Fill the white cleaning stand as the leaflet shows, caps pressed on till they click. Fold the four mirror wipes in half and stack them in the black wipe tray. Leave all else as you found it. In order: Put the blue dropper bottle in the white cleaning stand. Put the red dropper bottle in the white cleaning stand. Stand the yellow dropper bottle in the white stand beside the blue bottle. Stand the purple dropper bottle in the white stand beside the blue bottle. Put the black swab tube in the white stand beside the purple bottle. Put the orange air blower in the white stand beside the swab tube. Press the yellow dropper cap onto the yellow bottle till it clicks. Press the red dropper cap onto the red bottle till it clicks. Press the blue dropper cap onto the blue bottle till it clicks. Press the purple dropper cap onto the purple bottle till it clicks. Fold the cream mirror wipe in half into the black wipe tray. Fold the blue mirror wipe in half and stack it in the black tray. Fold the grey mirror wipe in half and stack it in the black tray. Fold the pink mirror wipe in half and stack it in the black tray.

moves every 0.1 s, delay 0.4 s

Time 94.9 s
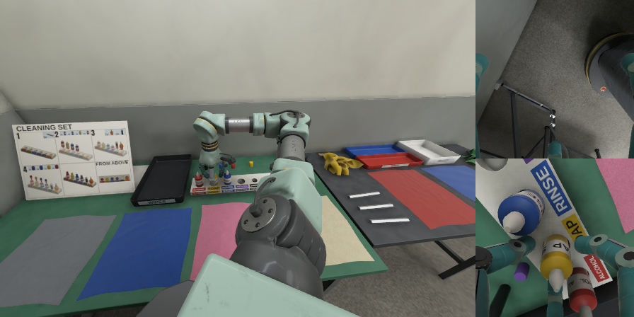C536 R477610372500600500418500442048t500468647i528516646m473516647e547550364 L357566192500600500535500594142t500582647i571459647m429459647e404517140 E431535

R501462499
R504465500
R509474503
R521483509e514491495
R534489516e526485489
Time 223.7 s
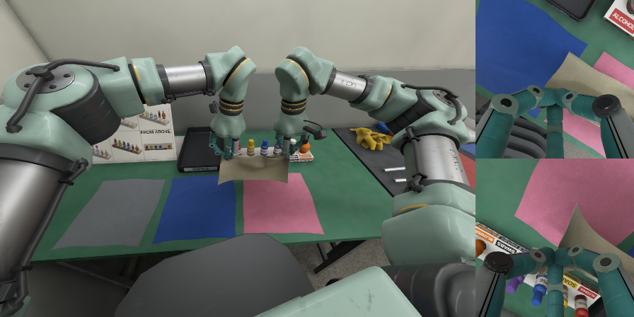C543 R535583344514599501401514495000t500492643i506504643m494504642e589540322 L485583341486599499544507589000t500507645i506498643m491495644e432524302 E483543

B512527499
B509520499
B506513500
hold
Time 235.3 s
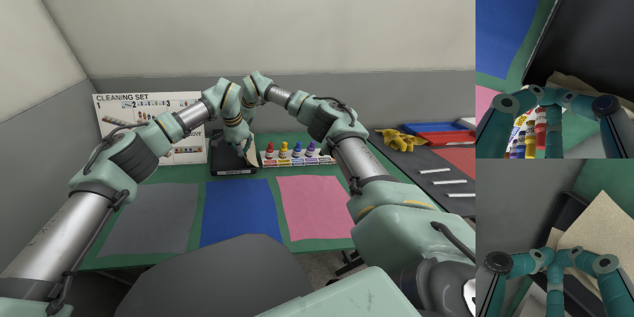C544 R502602420481587545500545411000t500491644i504505642m494504642e560554340 L504602367521597515412512547000t500507645i507499644m492494645e444557308 E483543

R489507498 L491508498499499500500
R491506498 L492506498
R493504498 L494504498
R495502498 L495503498
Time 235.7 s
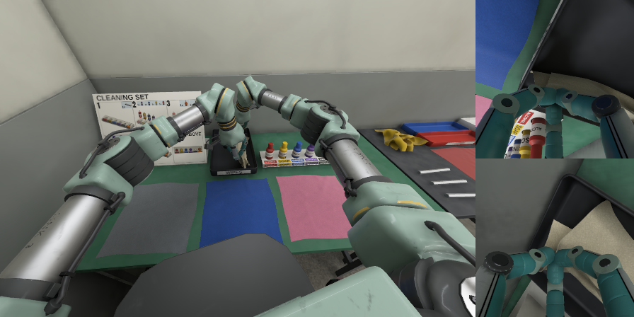C544 R495607418480587544502545411000t500491644i504505642m494504642e555557339 L498607365521597513411513544000t500507645i507499644m492494645e439560306 E483543

R497500498
hold
hold
hold
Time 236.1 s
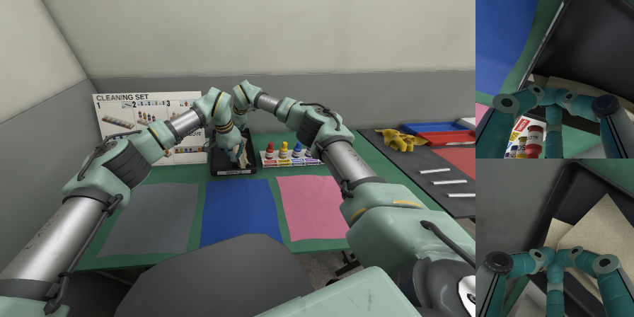C544 R492609418479587545502546411000t500491644i504505642m494504642e553559339 L496609365521597513411513544000t500507645i507499644m492494645e437562305 E483543

R498500498 L498499499
R497501498500500499500 L497500499499500500500
R495502498 L495502498
R494503497 L493504498
R492505497 L491506497
R490507497 L489507498
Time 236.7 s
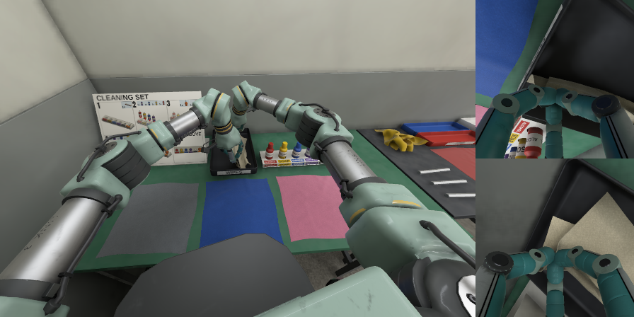C544 R492609418479587545502546411000t500491644i504505642m494504642e552559339 L495610365520597513411513544000t500507645i507499644m492494645e437562305 E483543

R488508497 L488508498499500500500
R486509497 L487509498
R486509497 L486509498
R486509497 L485509497499500500500
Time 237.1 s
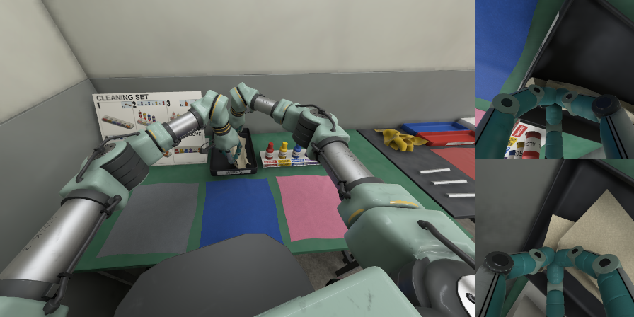C544 R490611418480587545503546411000t500491644i504505642m494504642e549560339 L493612365520597512411513543000t500507645i507499644m492494645e435563305 E483543

R486508497 L486508497
R487507497 L487507497499500501500
R489505497 L489506498499500501500
R491504498 L491505498
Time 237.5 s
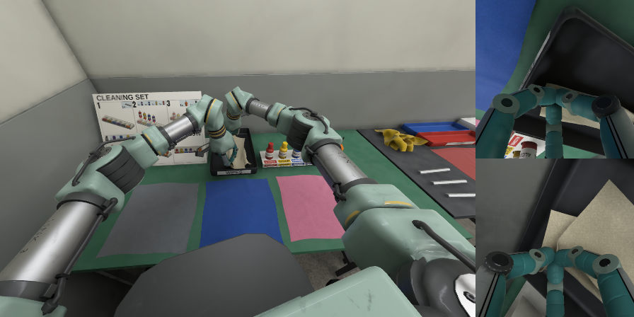C544 R485615417480587544503546411000t500491644i504505642m494504642e545562339 L489615365520597511411514543000t500507645i507499644m492494645e432566304 E483543

R493502498 L493503498499500500500
R495501498 L495502498
L496501498t500488493i486506491m515510490
R499499497 Lt500485491i483507489m518511487
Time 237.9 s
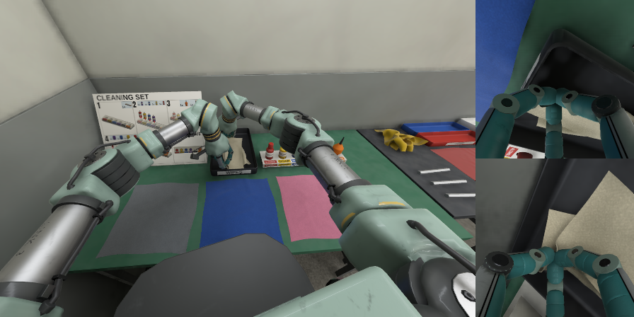C544 R481618417480587544503546411000t500491644i504505642m494504642e541564338 L484618365520598509411514543000t500507645i507499644m492494645e429567303 E483543

Lt500483489i480509486m521513484
L499500497t500481487i478510483m523515481
R500498498 Lt500478485i475512480m526516478
Lt500477484i474512478m527516477
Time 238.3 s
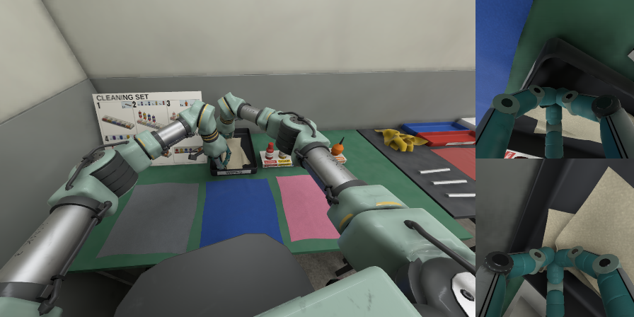C544 R479619417480587544503546411000t500491644i504505642m494504642e539564338 L483619365520598509411514543000t500507645i506499643m492494645e429567303 E483543

R502495498 L501497498
R505492498 L504494498
R509487498 L508488498
R512482498 L512483499502500500500i474512479
R515476498 L515477500t500480487i476511482m524515481
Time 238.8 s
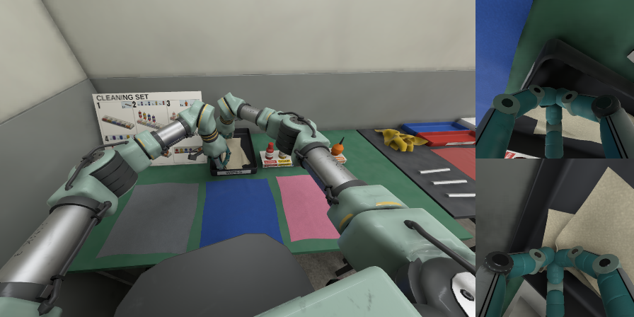C544 R479619417480587544503546411000t500491644i504505642m494504642e539564338 L483619365520598509411514543000t500507645i506499643m493495644e429567303 E483543

R517472498 L517472500503500499500t500483489i480508486m520513485
R518467499 L518467500503500499500t500488493i486505492m513509491
R519464499 L518463499504500499500t500490495i489503494m511508493
R518459498 L519459498504499499500
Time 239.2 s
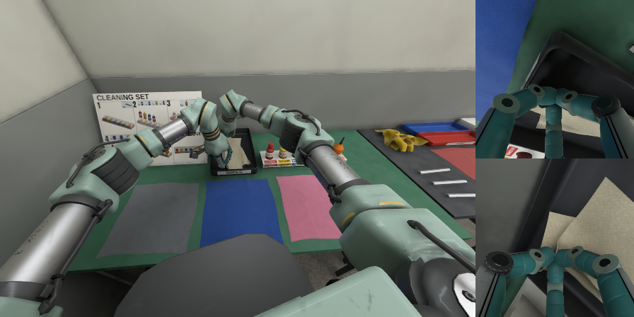C544 R483615417480587545503546411000t500491644i504505642m494504642e544561339 L486615365520598509411514543000t500507645i507500643m493495644e431564304 E483543

R519455497 L518455496505499499500i488503494
R517453495499500499500 L517455495505500499500
R515456494 L514458493505500499500
R510466492499500498500 L510467491
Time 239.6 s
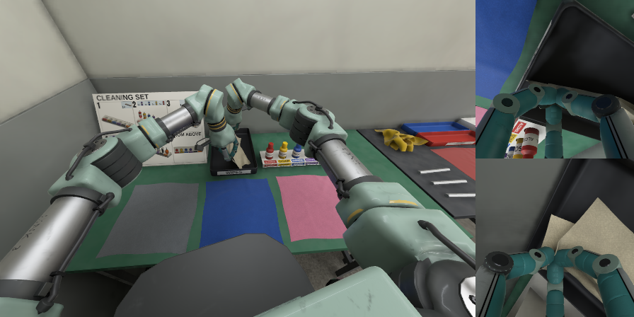C544 R489604417480587545502546411000t500491644i504505642m494504642e550554339 L492604365520597513411513543000t500507646i507500644m493494645e435557305 E483543

R506476488499500498500 L506476488
R503486479497501498500 L502485478500501501500i488504493
R502491468495502498500 L498491468497502503500e491497499
R502494458492503498500e515496497 L496494458496504505500
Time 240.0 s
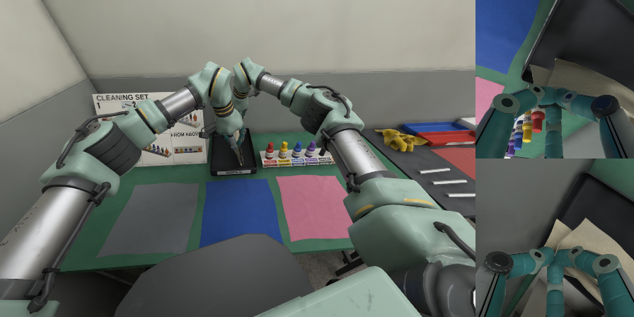C544 R495588416481588544503545411000t500491644i504505642m494504642e555545339 L498589364521596519411511544000t500507646i507499644m493494645e436548305 E483543

R502495453491504498500 L495495453494505506500
R503497455492505498500 L494497455495505506500
R504498460493506498500 L493498460495506506500t500487493i485506491m515510490
R505498466493507499500 L492499466496507506500t500485491i482507488m518512487
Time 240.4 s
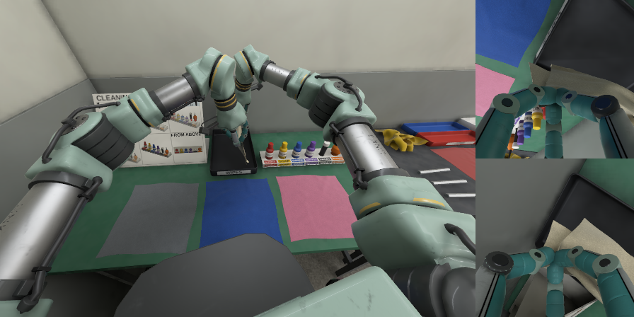C544 R497584409484590541503542409000t500491644i504505642m494504642e560541338 L499584356520596518411510545000t500507646i507499644m493494645e433546304 E483543

R506498470494509500500 L491499471497509505500t500487493i485506491m515510490
R508499473494511500500 L489499474498511504500t500490494i488504493m512509492
R510500474495512500500 L488499476498513504500
R511500474495514500500 L486499478498514504500
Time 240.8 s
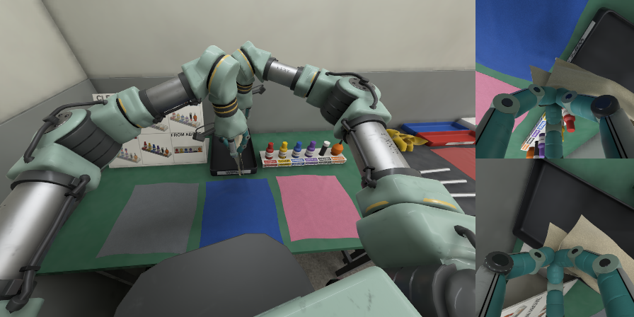C544 R498583394488593533497533406000t500491644i504505642m494504642e565540337 L497583341513598511414506550000t500507646i507499644m493494645e429543304 E483543

R512499474495515500500 L486499480498515504500i487504493
R513499474496516500500 L485500482498516504500
R513499474496517501500 L485500483498518504500
R514500474496518501500 L484500485498518503500
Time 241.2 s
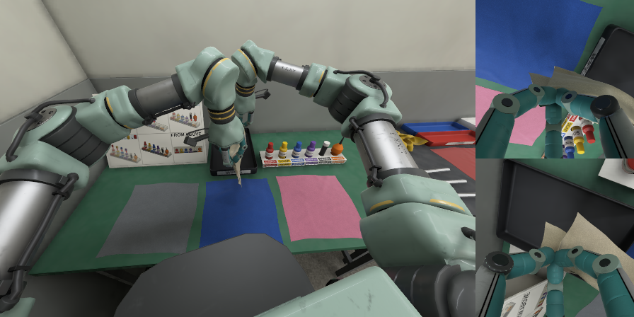C544 R501583384492596528485527405000t500491644i504505642m494504642e569539336 L494584332509599507421503561000t500507646i507499644m493494645e425541302 E483543

R514500473496518501500 L484500486498518503500
R514500472496518500500 L485500487499518503500
R513500471497518500500 L486500487499518503500
R513500470497517500500 L487500487499518503500
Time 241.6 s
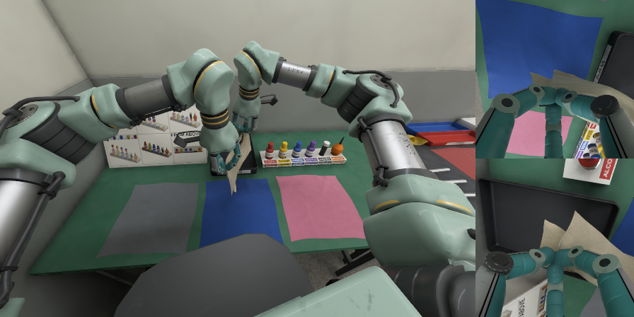C544 R507584375496597525465522409000t500491643i505505642m494504642e574538335 L488584326505600503435501576000t500507646i507499644m493494645e420539301 E483543

R512500469497517500500 L488500487499517503500
R512501468497516500500 L490500486499516503500
R511501467497516500500 L491501486500516503500m512509492
R511501467497515500500 L491501486500515503500
